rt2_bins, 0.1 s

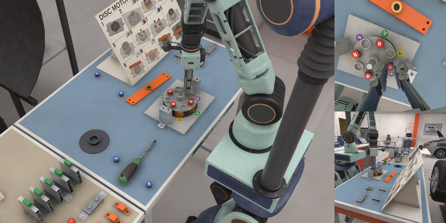R 346 -136 68, 0 0 -100, 59 -80 0, 18. Base. Camera -149 731 1039, 37 -55 -75, -82 -57 1

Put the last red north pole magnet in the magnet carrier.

0 128 128 128 128 128 128 200 128 128 128
